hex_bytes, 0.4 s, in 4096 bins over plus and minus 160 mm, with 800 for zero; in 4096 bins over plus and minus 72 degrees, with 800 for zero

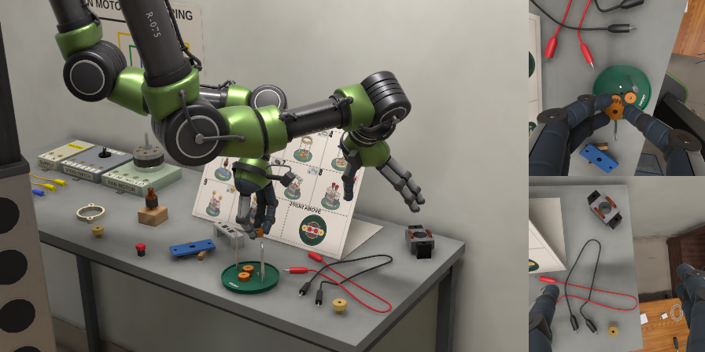R 197 675 1458, 30 94 17, 79 -14 -59, 126, tips 0 -75 146, 12 74 147, -12 74 147. L -40 741 1477, 3 100 -1, -52 0 -85, 12, tips 0 15 145, 12 -13 146, -12 -14 146. Base. Camera 855, -1 39 92, 100 4 0

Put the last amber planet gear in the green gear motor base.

8008008008008008000008008008008008008008008008007F780BA388027FA801FFF800800800800800800800800800800800800
